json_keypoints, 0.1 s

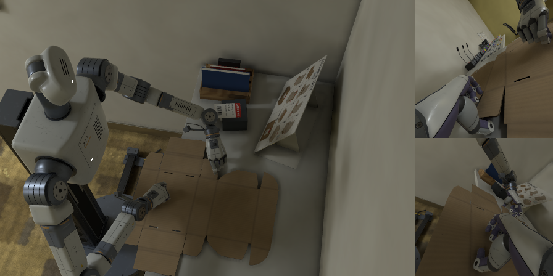R 287 34 6, 8 19 -98, 38 90 21, 25, tips 17 19 106, 17 75 107, 6 43 75, -10 40 66, -21 39 60. L 484 195 16, 15 -39 -91, -33 84 -42, 25, tips 16 -19 106, 16 -74 107, 6 -43 74, -10 -40 66, -21 -39 60. Camera 686 -720 1793, -13 51 -85, 98 20 -3
{"right": {"points": [276.9, 11.2, 123.2, 278.6, 13.6, 1.1, 295.4, 54.0, 10.4], "thumb": [16.7, 19.2, 106.4], "index": [16.6, 74.5, 107.1], "middle": [6.0, 43.5, 74.7], "ring": [-9.9, 40.2, 66.4], "little": [-20.9, 39.0, 59.8]}, "left": {"points": [465.0, 242.4, 125.0, 476.1, 214.0, 6.8, 491.0, 176.0, 25.9], "thumb": [16.1, -18.7, 106.2], "index": [16.4, -74.2, 107.5], "middle": [6.2, -43.4, 73.9], "ring": [-10.1, -40.4, 65.8], "little": [-21.1, -39.2, 59.6]}}

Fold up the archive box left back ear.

{"right": {"points": [313.9, 10.7, 131.9, 315.5, 13.1, 9.8, 332.4, 53.8, 19.2], "thumb": [16.6, 18.8, 106.8], "index": [16.4, 74.5, 107.7], "middle": [6.0, 43.2, 74.6], "ring": [-10.0, 40.2, 66.6], "little": [-20.6, 39.1, 59.8]}, "left": {"points": [465.2, 242.7, 125.2, 476.5, 213.9, 7.2, 491.1, 176.6, 25.9], "thumb": [16.2, -19.0, 106.5], "index": [16.1, -73.8, 107.0], "middle": [6.2, -43.4, 73.8], "ring": [-10.1, -40.4, 65.5], "little": [-21.5, -39.2, 59.9]}}
